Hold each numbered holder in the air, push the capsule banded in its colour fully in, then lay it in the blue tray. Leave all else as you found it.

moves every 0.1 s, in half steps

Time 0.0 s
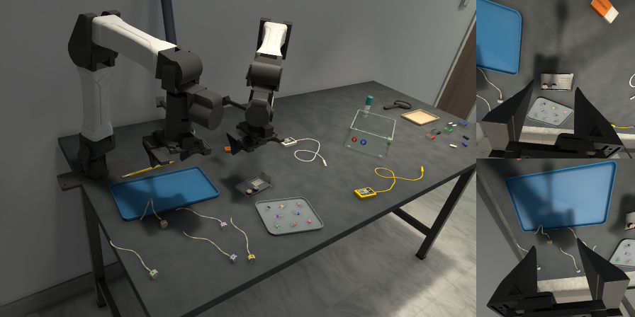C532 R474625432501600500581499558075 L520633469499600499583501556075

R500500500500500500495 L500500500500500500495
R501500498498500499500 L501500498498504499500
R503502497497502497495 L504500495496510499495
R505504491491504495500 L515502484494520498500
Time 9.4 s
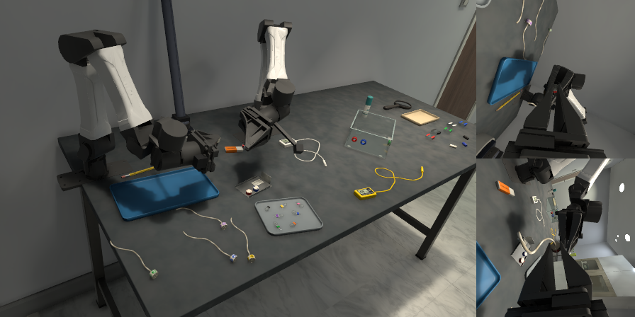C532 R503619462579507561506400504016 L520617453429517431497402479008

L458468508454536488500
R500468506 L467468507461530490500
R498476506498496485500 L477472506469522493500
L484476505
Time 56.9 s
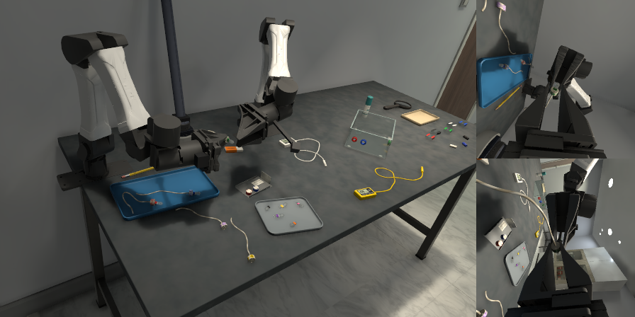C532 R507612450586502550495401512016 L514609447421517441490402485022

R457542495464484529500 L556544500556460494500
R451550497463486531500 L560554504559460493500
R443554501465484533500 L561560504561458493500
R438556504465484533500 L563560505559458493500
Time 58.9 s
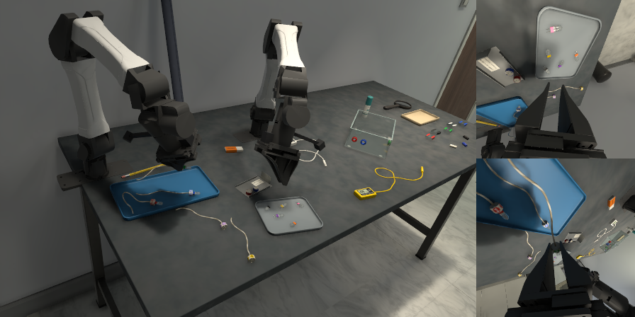C532 R481634443552581529510461592016 L547638439482589459529465411022

R481554467447488515500 L533558523549460490500
R485554468448488513500 L527558523549460490500
R489554467450488514500 L522554525550460488500
R493554469450490512500 L517550526547462489500
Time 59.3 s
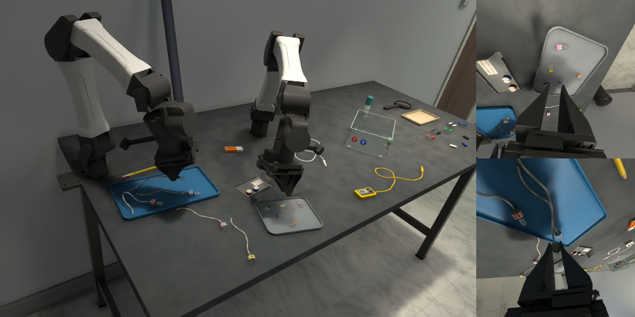C532 R478643442543589515505481598016 L550646438490597476543482411022

R497554470458492508500 L512542529543466490500
R500554473467496505500 L509534532538470491500
R504542474477498501500 L508522530530476492500
R509528478
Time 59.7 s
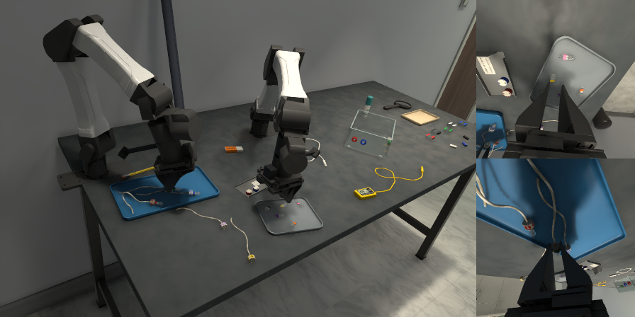C532 R476651440537593503502496600016 L551652439496600491554495416022

L506506521514488496500
L504502516
hold
hold
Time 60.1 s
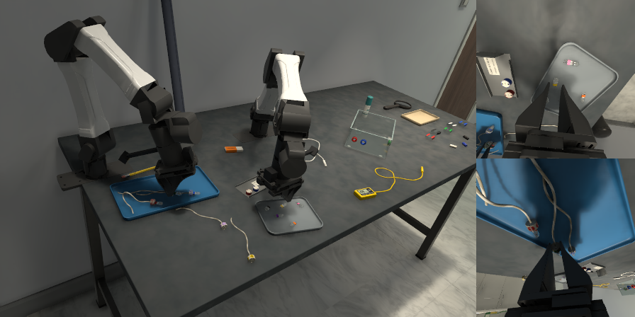C532 R477652438538592499502500600016 L552653441497600496557498418022

hold
R502506499 L504508499501498498500
R502510501 L505514497498496499500
R502514501 L505522497
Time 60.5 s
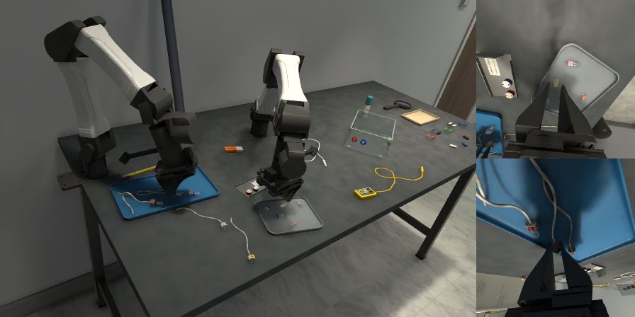C532 R477653438538592499502500600016 L552653442497600496558499418022

R502516501498500499500 L503526497499496502500
R505516497 L502526494
R507516498 L500524494
R507512496
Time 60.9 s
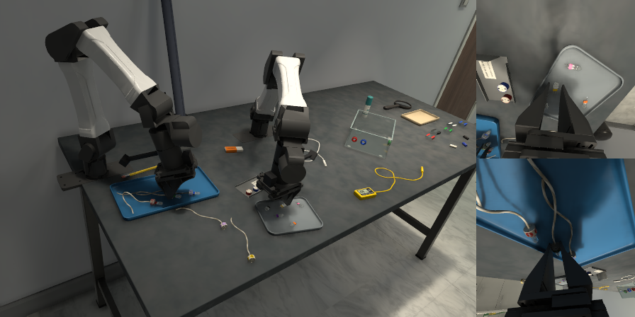C532 R477656439538593500502500600016 L552657442497600497558499419022

R507510496 L497514495
hold
hold
hold
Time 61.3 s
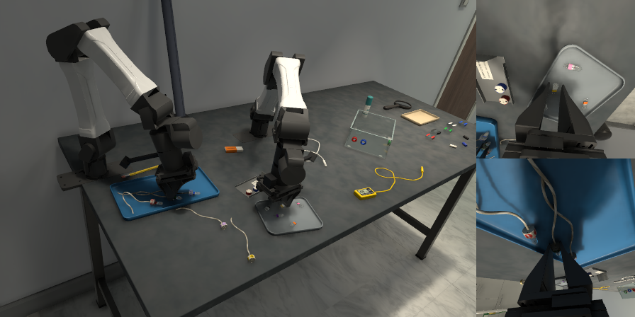C532 R477656438538592499502500600016 L552657441497600496558499419022

hold
L495506503500498500495
L493508504502500501500
L495508503502500501495
L498506499
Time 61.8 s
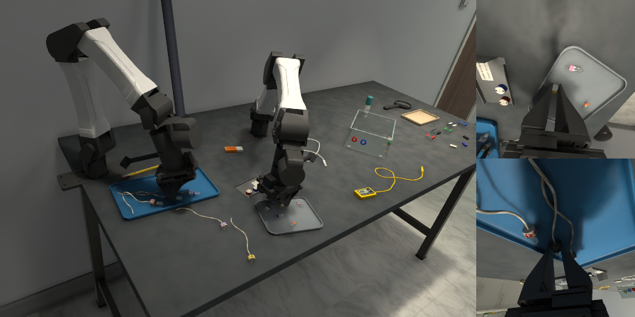C532 R477656438538592499502500600016 L552658442497600497558499418012

L498508499
R502500499498500499510 L498506499502498501496
R502500499498500499507
L499506498500498500497
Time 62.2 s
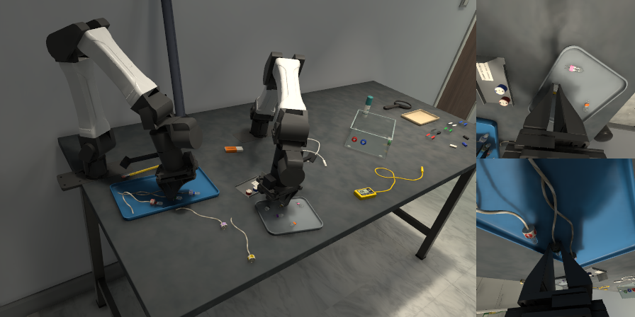C532 R477656438538592499501500600016 L552658442497600497558499418008

hold
hold
hold
R501498496501500498507
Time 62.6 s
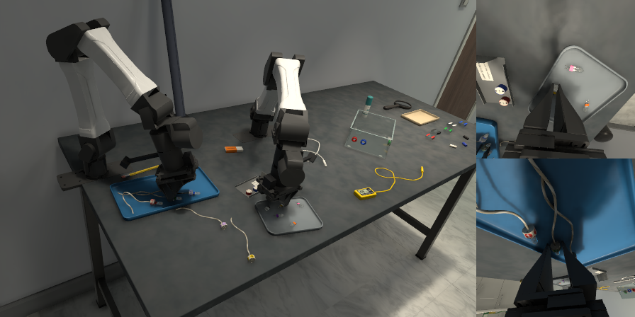C532 R477656438538592499501500600023 L552658442497600497558500418008

R501488496500500500500
R504472493502502501500
R515456484502512501500
R525446472503526503500 L498502499
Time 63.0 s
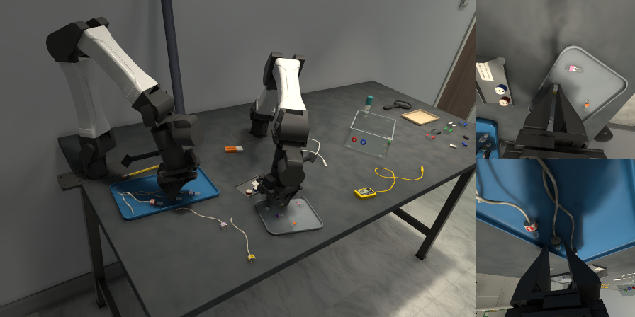C532 R479653437539592498503501600030 L552658442497600497558499418008

R537452461505540506500 L498490501502498501500
R547460449505552506500 L494476505501500502500
R554470439505558506500 L493456502491508501500
R563474431505562506500 L489444501480518502500
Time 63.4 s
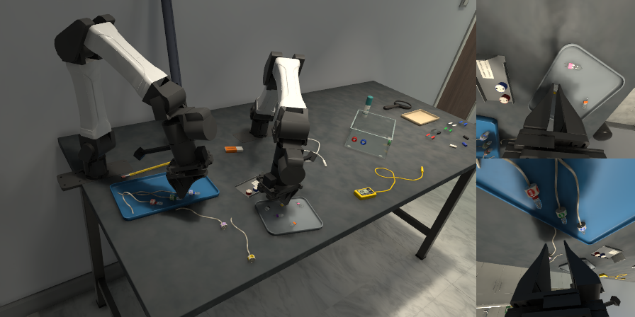C532 R487646430539592492520500598030 L552656441497600496558499418008

R573482424505562506500 L486436498470528503500
R581488420505562504500 L482438490461534505500
R582494416505562504500 L481444482455536505500
R582500416503562503500 L478446477450538506500
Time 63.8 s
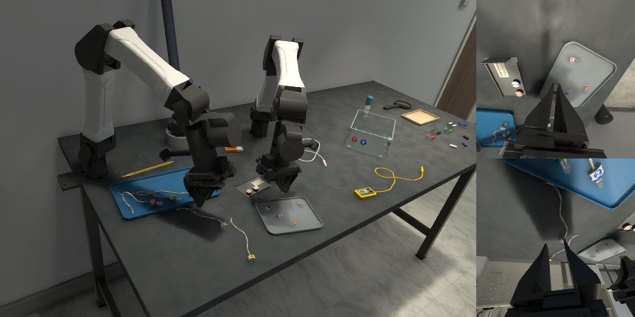C532 R500643418536592484546498589030 L550647444495599484548489413008

R584506417503564503500 L475446473448538507500
R583512421505564506500 L471446470446540506500
R580516424505564506500 L469446470446540506500
R572520428505564506500 L469446470446540505500
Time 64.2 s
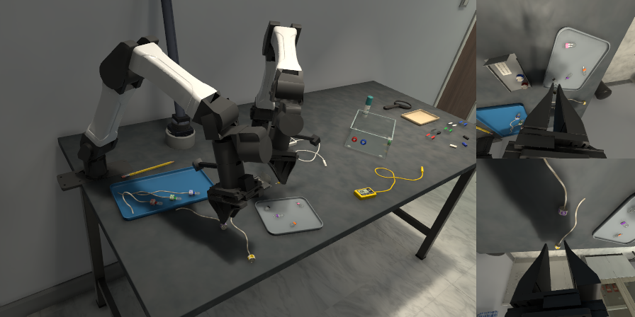C532 R516643404531592475568497573030 L547640444488593465535471411008

R562526435506564506500 L469444470444540504500
R550530444506562506500 L469442472444538504500
R537534455506562508500 L466440473444538504500
R523536467506560508500 L463438472444540504500
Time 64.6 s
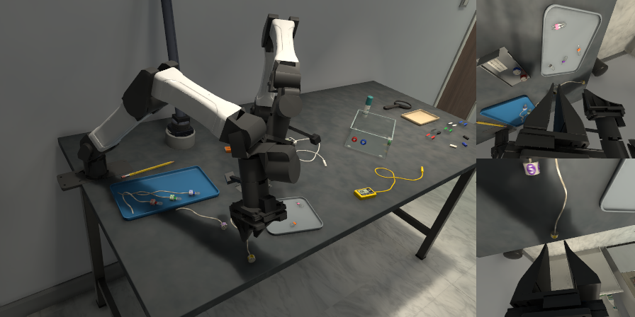C532 R528647394525592469585495553030 L544634444480583448522452415008

R508534481506554508500 L460436473444540504500
R498530493506544508500 L460434475444540504500
R492522500504534507500 L459434477446540505500
L460434480446538505500
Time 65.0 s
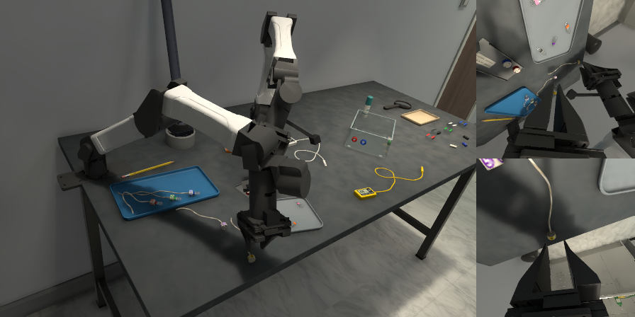C532 R530651392517593467594496534030 L539627443470570435510435425008

L462440480453534504500
R492506500501510502500 L465446483459530504500
L471456485468524503500
L479466487477518501500
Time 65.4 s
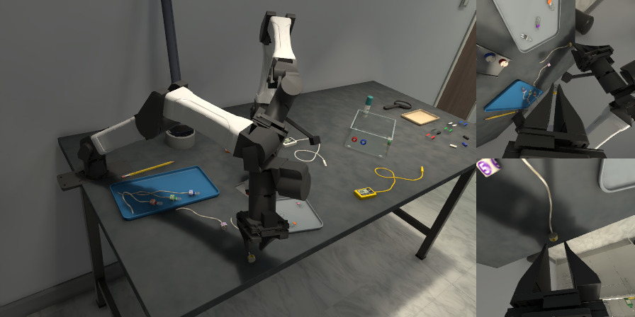C532 R530651392514593466596496529030 L535621442459557429503423437008

hold
hold
L493488496492506500500
hold
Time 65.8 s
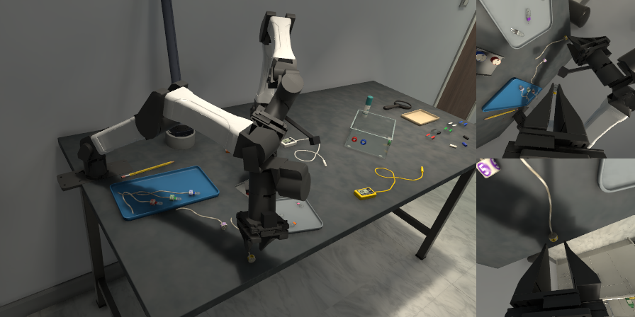C532 R530651392514593466596496528030 L534619441457554428500420440008

hold
hold
hold
hold
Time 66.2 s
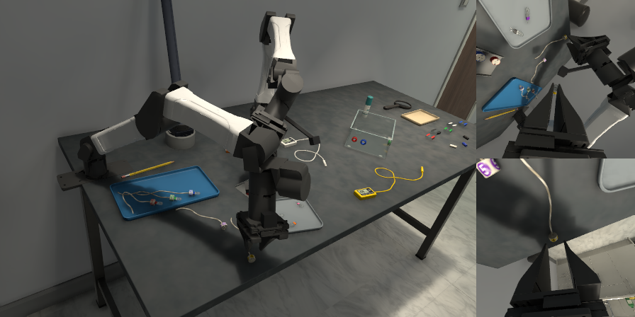C532 R530651392514593466596496528030 L534619441456553427500419441008

hold
hold
hold
hold
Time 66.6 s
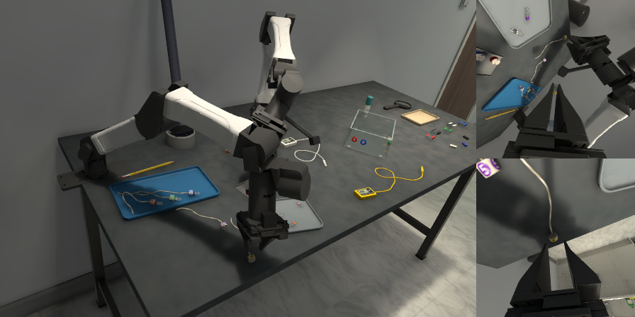C532 R530651392514593466596496528030 L534619441456553427500419441008

hold
R497508495499502502500
R497514489498500501500
R495524488
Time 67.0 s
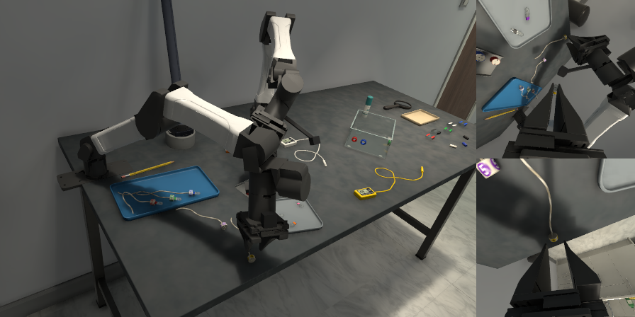C532 R530652391513593466596496528030 L534619441456553427500419441008

R495530490
R499530491
R505524491
R509514490
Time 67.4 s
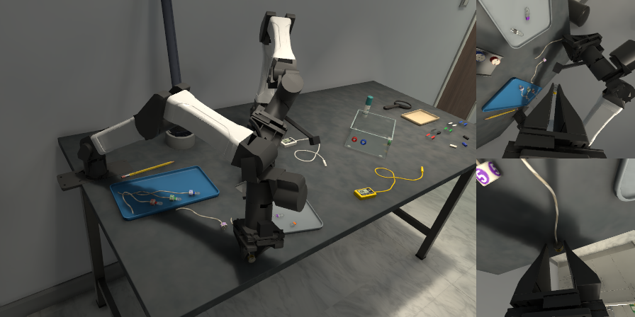C532 R528657391511594467596498528030 L534619441456553427500419441008

R509506490
hold
R507502490
hold
hold
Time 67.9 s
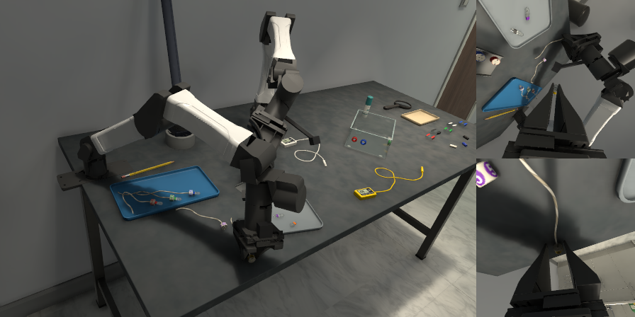C532 R528658391512594467596498528030 L534619441456553427500419441008

R510502488
R512500487
R512502487
R509502490497500497495
hold
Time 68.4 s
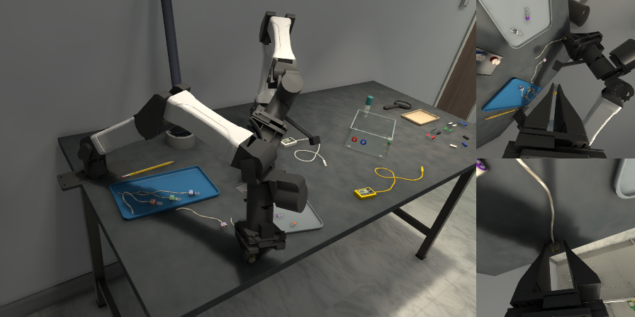C532 R529658390513593466596497528030 L534619441456553427500419441008

R501504498498500501495
R501504498498500501495
L497494497
R499504498498500501495
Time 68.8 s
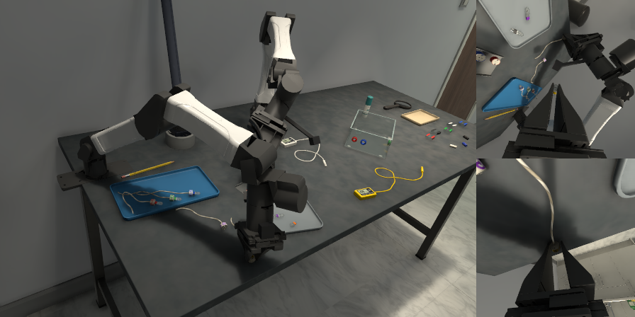C532 R529658391513593466596497528020 L534619441456553427500419441008

R499504498498500501495
R499504498498500499495
R499502498498500499495
hold
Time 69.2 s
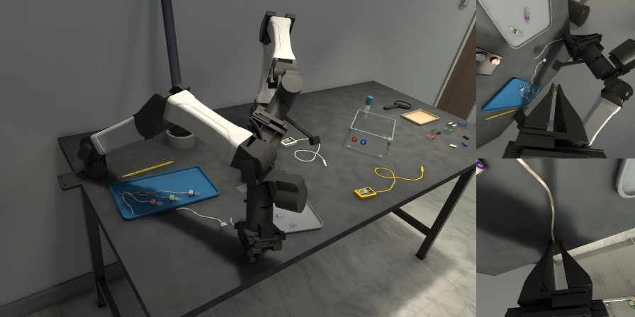C532 R529658390513593466596497528016 L534619441456553427500419441008

R499500498499500502495
R497488503499500502504 L498494499
R495472509502500501500 L500494500494506500500
R488452517508496494500 L498492499489510501500
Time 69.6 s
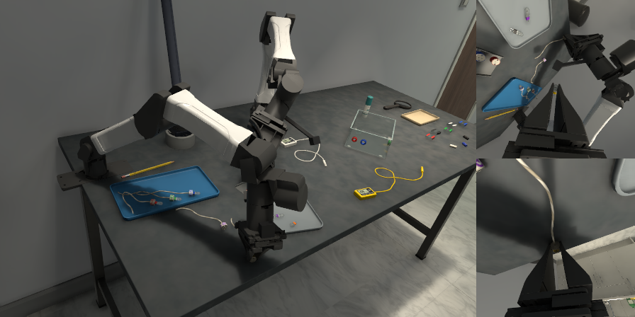C532 R530657391514593465596496528016 L534619441456553427500419441008

R486430525513492483500 L494490500483516501500
R484418539521486471500 L485486500478522504500
R480420550526482462500 L478480497474526504500
R481424563530480455500 L471474498472528504500
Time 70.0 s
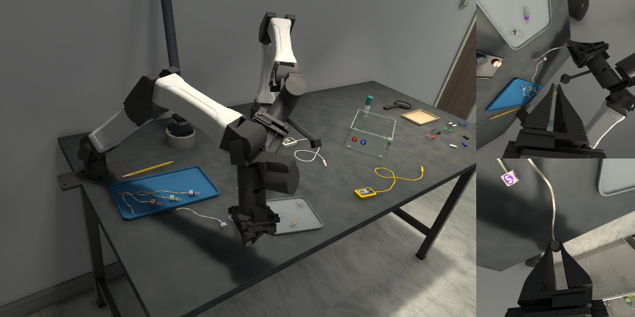C532 R525647394522594472594487530016 L534620442452549427498417445008

R484424573532478451500 L465470498470530503500
R488426582531478447500 L463468499470530503500
R488426588531478447500 L458468500469530505500
R483426595531478445500 L454468501469530505500
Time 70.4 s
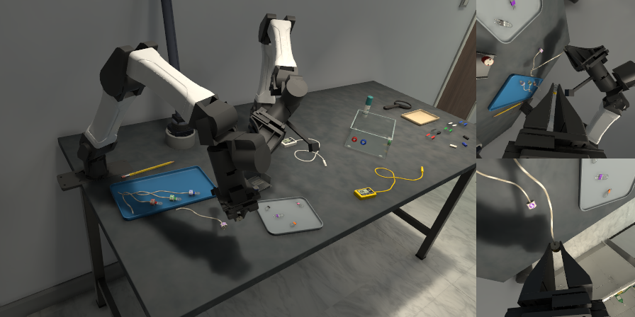C532 R519637405541590488587464533016 L530618442443541429494411454008

R483426597531480445500 L451468502469530505500
R480430600534482443500 L451468504469530505500
R477432602533482445500 L453470504469528505500
R477436602533482445500 L450472506469528505500
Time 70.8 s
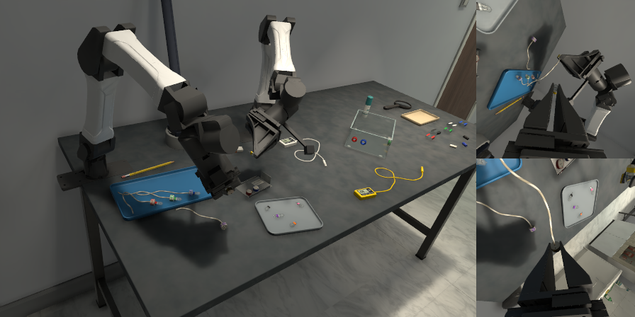C532 R513629419560580505575442532016 L525617443433532433492407464008

R480436600533480445500 L450472506469528505500
R480440600531480445500 L451472504469528505500
R480442599532480443500 L451472502471526506500
R485446596532480443500 L457476504474522504500
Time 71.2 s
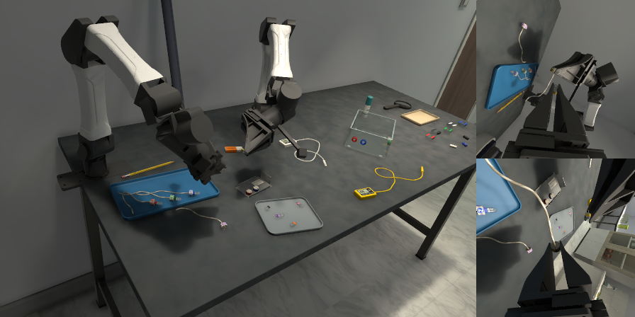C532 R507624434575563521558423527016 L518616444425523438491404474008

R491446591532478443500 L465478504478520504500
R498448581532478443500 L476482503482514503500
R504448570532480443500 L482484503487510502500
R510450557530480444500 L489488503
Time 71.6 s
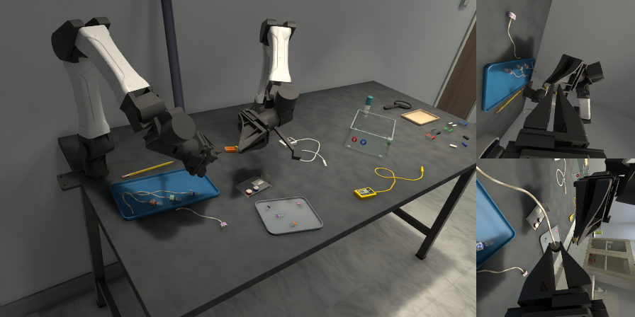C532 R504621447584542536538409517016 L514614444421518442491402482008

R518452545527480446500
R522452532522482448500
R520456523518484455500
R514456515512488462500
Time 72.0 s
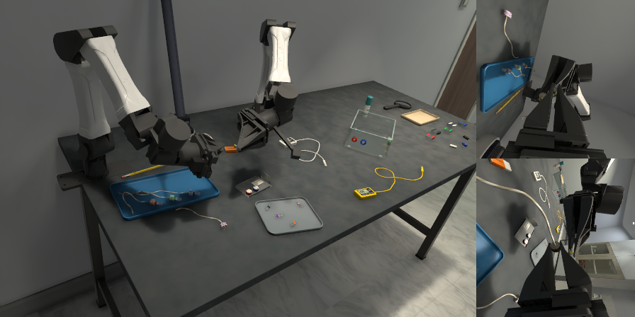C532 R506619452586520546520402505016 L514613445420517442491402484008

R510460509
hold
hold
hold
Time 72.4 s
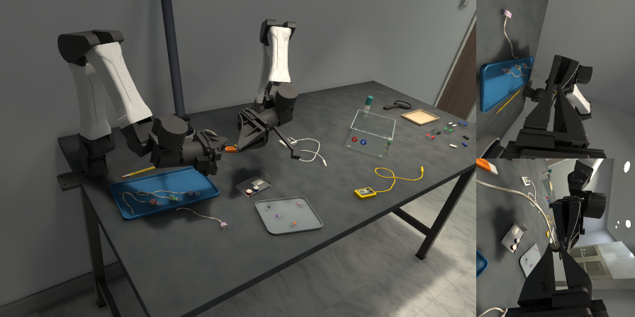C532 R508615453587510549509400503016 L514613445420517442491402484008

hold
hold
R499500502502500499500 L493500502499504504500
R502502501 L490500505
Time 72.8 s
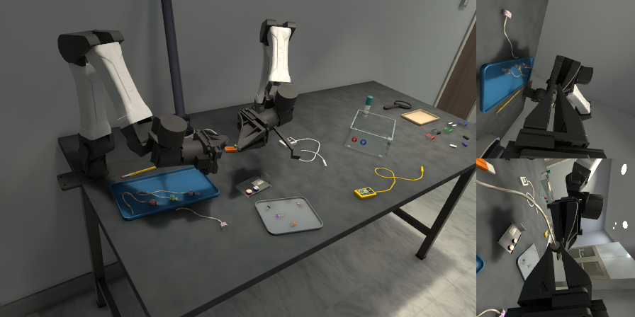C532 R508615453587509549508400503016 L514613445420517442491402484008

R503500497504502501500 L489500507500504508500
R506498495 L489496509
R506496495502502499500 L489494509498504508500
R507496496 L489492507498504508500
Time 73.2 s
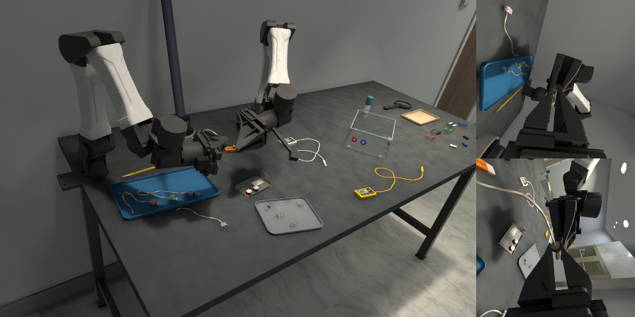C532 R508615453587509549509400502016 L513614445419515443493402484008

L492492506
R505496497
hold
L495496503
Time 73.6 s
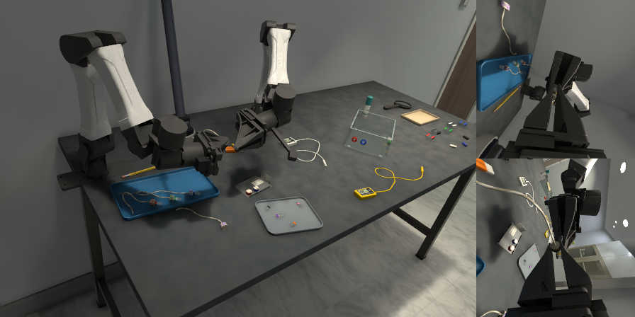C532 R508615453587508549508400501016 L512614446419513443495401484008

hold
hold
R506496495502504501500
R507494496506506502500
R510494495507508504500
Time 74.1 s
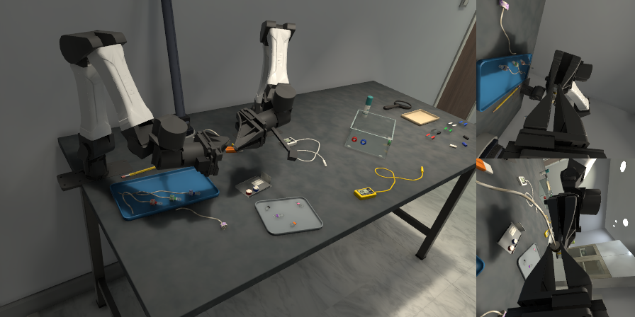C532 R509615453587508548509400501016 L512614446419513443495401485008

R511492493509510505500 L497498503499502502500
R511494491
R511496491505510504500
R515496486504512501500
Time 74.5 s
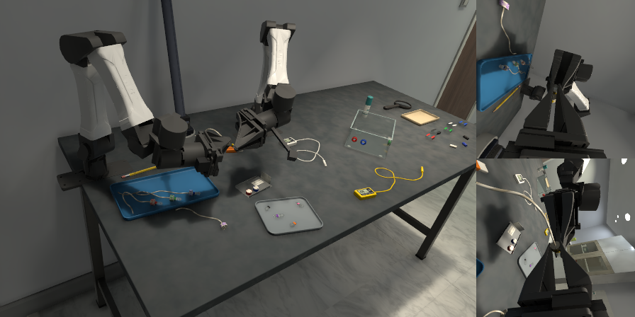C532 R510615452589508545511401497016 L512614446419513443495401485008

R518496481502516501500 L494498505499504502500
R524496470500522500500 L480498517501514504500
R528496463498526499500 L466498529502524507500
R527496460498526499500 L463498533502526507500
R526496462496526499500 L463498533
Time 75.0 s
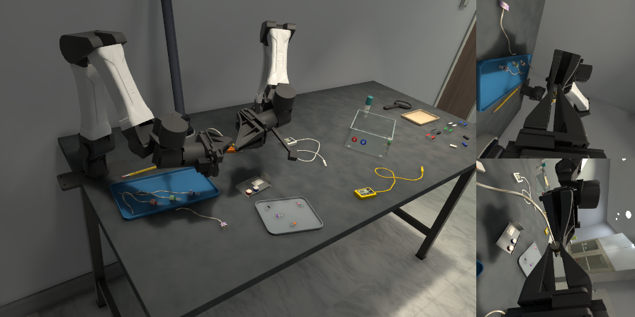C532 R511615451590509543512401496016 L512613446418512443495401485008

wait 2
R513496483498514499500 L483498516503514503500
R503496497501504498500 L497498503501504502500
R498496501499498498500 L500498500502502501500
R493498504497494497500 L498500501501502502500
R492498506495492494500
R490498505495492494500
R492498506
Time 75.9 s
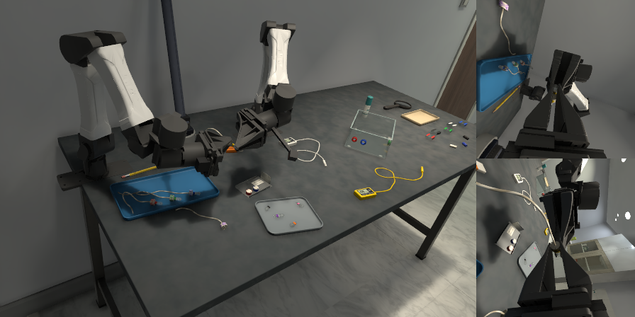C532 R510614451589508545511401497016 L512614446419512443495401485008

R494498505497494497500
hold
hold
hold
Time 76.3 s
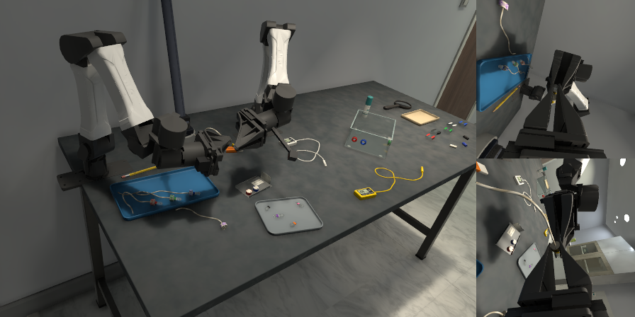C532 R509614452588508546510401497016 L512614446419512443496401485008

hold
R501500502496500499500
hold
R504502501
R504502499496502499500
R505500497500504500500
R508500494501506502500
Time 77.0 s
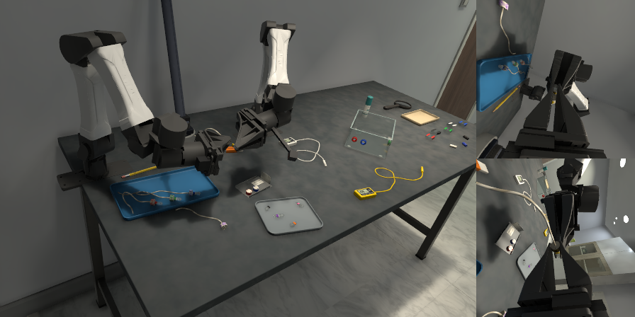C532 R510614452588508546509400499016 L512614446419512443496401485008

R512500487501510502500
R516500482501516502500 L494498505499504502500
R521500473501520502500 L480498517501514502500
R526500464499526502500 L467498527503524505500
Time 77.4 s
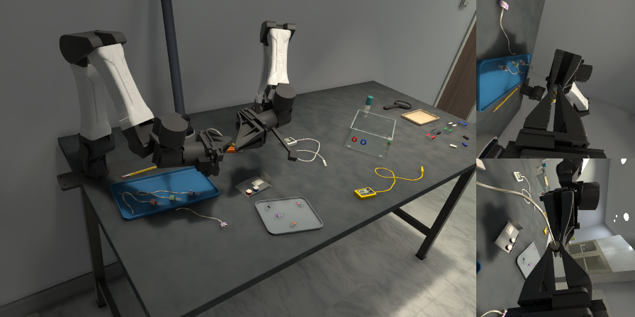C532 R510614451590508544510401498016 L512613446418512443496401485008

R526500464 L463500531503526505500
L463500531
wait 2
R513498485500512500500 L483500516501512502500
R504498499502502501500 L497500503500504500500
R497498503501498498500 L500500500500500500500
R493498504497494497500
R490498505497492497500
R489498507495490496500
R491500508
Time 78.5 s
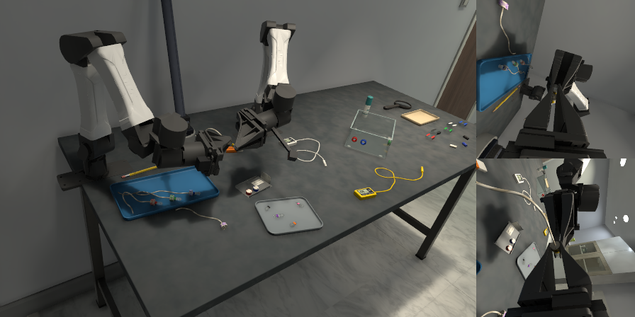C532 R510614452589508546509400499016 L512613446419512443496401485008

R492500506
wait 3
R500502500498500499500
R501504496496502499500
hold
R504504495496504499500
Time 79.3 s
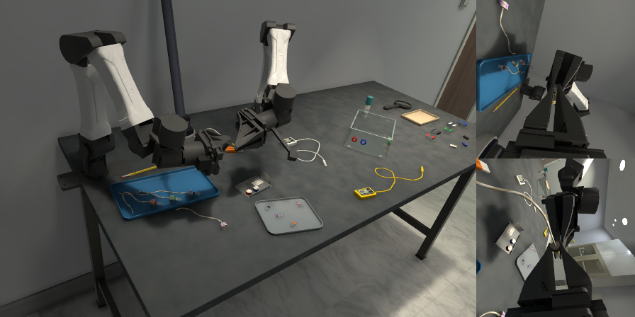C532 R509614452588508547508400501016 L512614446419512443496401485008

R506502495498504499500
R507502496502506501500
R511500491501510502500
R515500484501514502500 L494500505499504502500
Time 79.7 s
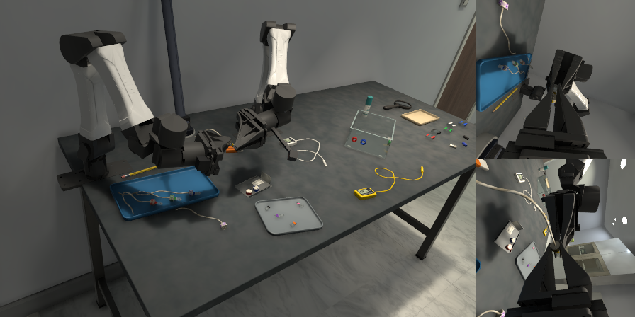C532 R510615452589508546508400501016 L512614446419512443496401485008

R521500473499520502500 L481500515501514502500
R525500466499526502500 L467500527503524505500
R523500465 L463500531503526505500
R523500467498524499500
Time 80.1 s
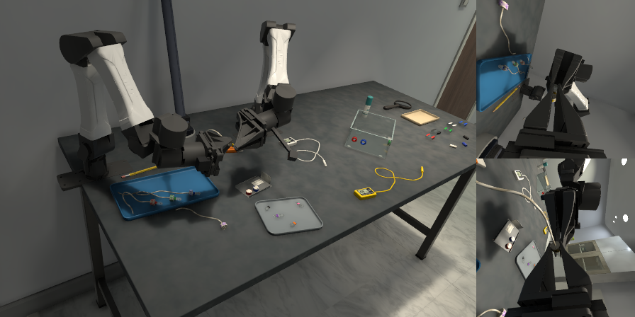C532 R510615451590508543509400500016 L512613446418512444496401485008

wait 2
R531498453494532498500 L452502546504536507500
R541498433492544498500 L436500564505548510500
R550498413490556499500 L422500583507560512500
R556496398488566498500 L412500597508570515500
